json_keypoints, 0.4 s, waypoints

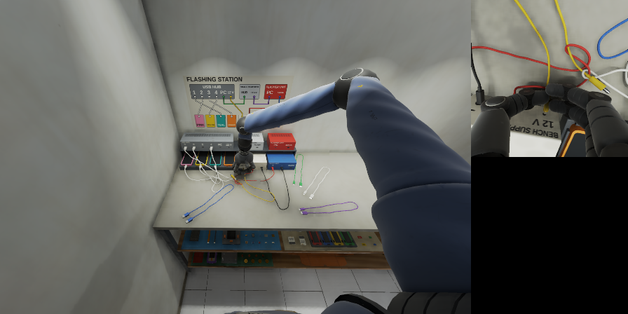R 839 -175 27, 8 -1 -100, 1 100 -1, 0, tips 0 -12 159, 15 3 159, -15 10 160. Base. Camera 142 -18 760, 75 -11 -65, -15 -99 0
{"arm": {"points": [829.6, -173.1, 146.1, 838.8, -184.7, 26.6, 839.0, -164.7, 26.4], "thumb": [0.0, -11.8, 159.2], "index": [15.2, 2.8, 158.6], "middle": [-15.2, 9.9, 160.1]}, "base": [0.0, 0.0, 0.000]}

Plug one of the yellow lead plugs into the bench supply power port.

{"arm": {"points": [829.6, -173.3, 146.0, 838.9, -184.9, 26.6, 839.0, -164.9, 26.3], "thumb": [0.0, -3.1, 153.7], "index": [15.2, -2.4, 155.9], "middle": [-15.2, 1.9, 155.7]}, "base": [-0.2, 0.0, 0.000]}
